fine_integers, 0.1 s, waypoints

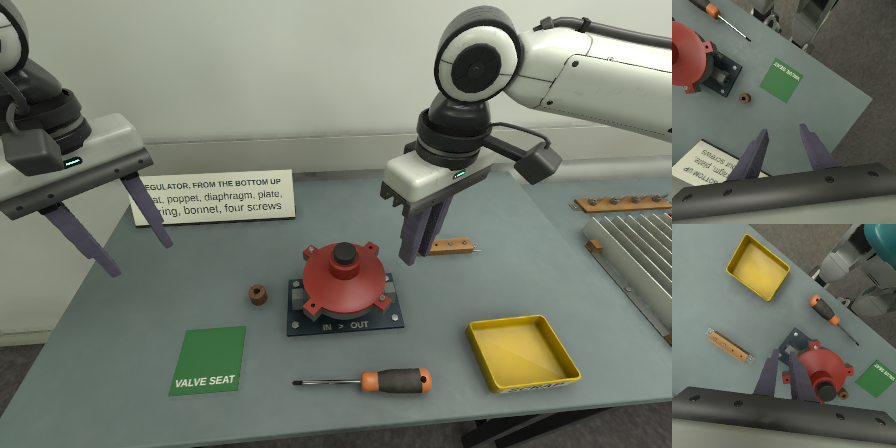R 425 -116 150, 0 0 -100, -55 84 0, 19. L 403 267 177, 0 0 -100, -70 71 0, 57. Base. Head 0 46. Camera 151 0 489, 70 0 -72, 0 -100 0
42490,-11626,15016,-8950,30090,22,1884,40252,26671,17738,11976,-29041,-37,5735,0,0,0,-4,8008

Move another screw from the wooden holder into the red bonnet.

46762,-15845,14934,-888,31392,-21,1884,40258,26628,17738,11915,-29045,24,5735,35,-8,-5,-28,7999
